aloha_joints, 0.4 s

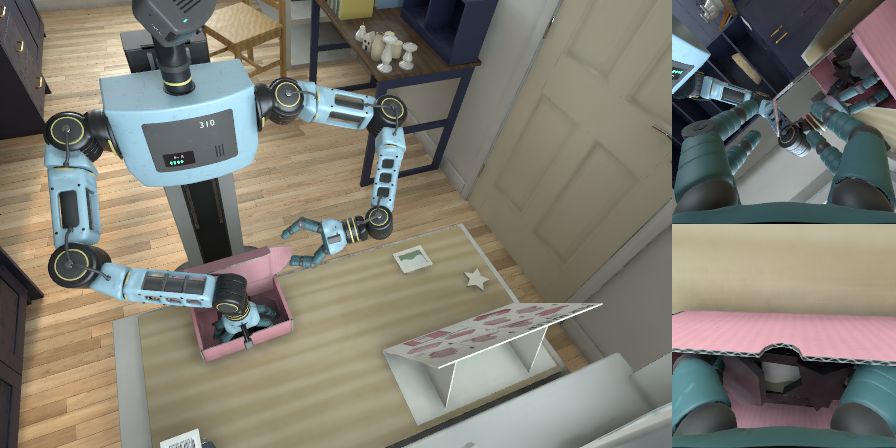R joints 59 16 -82 83 -115 81 -25, 442 5 31, -3 10 -99, 1 -100 -10, 112, tips 19 -62 131, 19 69 128, -19 76 125, -19 -74 126. L joints 53 76 -75 108 -24 66 38, 361 154 223, -21 -94 -26, 67 6 -74, 52, tips 18 34 131, 19 -33 131, -19 -34 131, -19 34 131. Torso joints 678. Base. Camera 931 -46 1051, -56 31 -77, 40 91 8
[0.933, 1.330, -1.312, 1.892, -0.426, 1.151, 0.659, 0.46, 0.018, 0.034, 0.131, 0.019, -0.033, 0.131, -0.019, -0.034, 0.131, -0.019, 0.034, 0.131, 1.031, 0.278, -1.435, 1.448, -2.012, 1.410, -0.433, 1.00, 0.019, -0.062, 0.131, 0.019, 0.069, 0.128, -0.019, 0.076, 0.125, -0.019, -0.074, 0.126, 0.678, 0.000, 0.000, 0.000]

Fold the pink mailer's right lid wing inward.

[0.829, 1.728, -1.750, 2.258, 0.115, 0.722, -0.868, 0.48, 0.018, 0.035, 0.131, 0.019, -0.035, 0.131, -0.019, -0.035, 0.131, -0.019, 0.035, 0.131, 1.028, 0.288, -1.436, 1.455, -2.014, 1.408, -0.425, 0.82, 0.019, -0.054, 0.133, 0.019, 0.052, 0.133, -0.019, 0.067, 0.129, -0.019, -0.065, 0.130, 0.678, 0.000, 0.000, 0.000]
